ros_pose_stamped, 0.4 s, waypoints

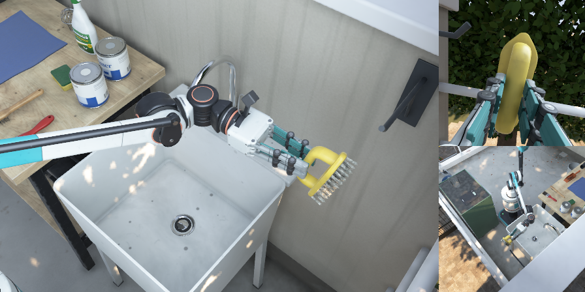R 684 -534 1283, 7 -100 -1, -99 -7 -7, 25. Camera 184 -742 1993, 47 40 -79, 65 -76 0
pose: {position: {x: 0.6842, y: -0.5342, z: 1.2829}, orientation: {x: 0.502, y: -0.502, z: 0.533, w: 0.461}}
gripper: {position: 0.0253}

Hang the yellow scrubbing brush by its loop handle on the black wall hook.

pose: {position: {x: 0.7110, y: -0.6009, z: 1.3546}, orientation: {x: 0.480, y: -0.407, z: 0.591, w: 0.504}}
gripper: {position: 0.0005}
